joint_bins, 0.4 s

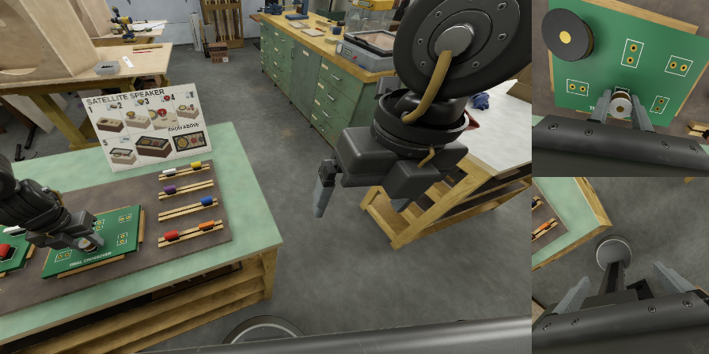R joints 139 29 -82 143 -66 49 -141, 279 -153 344, 0 0 -100, 0 -100 0, 110. L joints 109 70 -125 119 -72 -3 -28, 392 465 48, 0 0 -100, 27 -96 0, 33. Torso joints 810. Base. Camera 131 -5 584, 66 -5 -75, -8 -100 0

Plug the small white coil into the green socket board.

127 127 127 127 127 127 127 255 126 128 128 126 130 128 126 116 128 128 128 128
